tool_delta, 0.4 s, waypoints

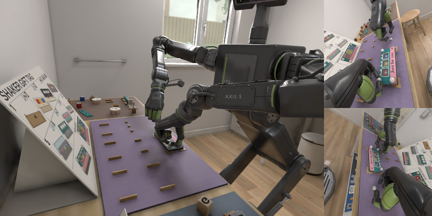R -3 317 760, -1 100 0, -11 0 -99, 9, tips 18 29 107, 18 64 108, 7 44 74, -10 40 66, -21 39 60. L 39 319 571, 0 100 -1, 80 0 -60, 2, tips 18 -34 107, 18 -56 108, 6 -45 63, -10 -42 56, -22 -42 51. Base. Camera 345, 1 31 95, 100 -5 0

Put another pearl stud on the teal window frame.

R501500504500500500501t500500500i500500500m500500500r500500500l500500500 L500501501500500500498t500493497i501506497m500500500r500500500l501501501 B500500500
